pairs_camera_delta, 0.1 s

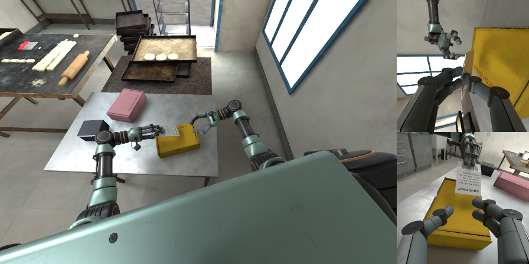R -25 -30 723, -91 38 19, -33 -91 25, 30, tips 0 -24 145, 12 23 146, -12 23 147. L -199 -4 683, 89 -18 41, -25 58 78, 0, tips 0 6 145, 12 -6 147, -12 -6 146. Base. Camera 746, 0 -51 -86

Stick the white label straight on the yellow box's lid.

R: position x=+0 y=+0 z=+0 grip=+1 thumb thumb_x=+0 thumb_y=-1 thumb_z=+0 index index_x=+0 index_y=+0 index_z=+0 middle middle_x=+0 middle_y=+0 middle_z=+0 | L: position x=+33 y=-1 z=+3 rotation rx=+0.1 ry=+3.0 rz=+4.4 thumb thumb_x=+0 thumb_y=-13 thumb_z=-7 index index_x=+0 index_y=+11 index_z=-5 middle middle_x=+0 middle_y=+11 middle_z=-5 | base forward=+0 left=+0 turn_left=+0.0
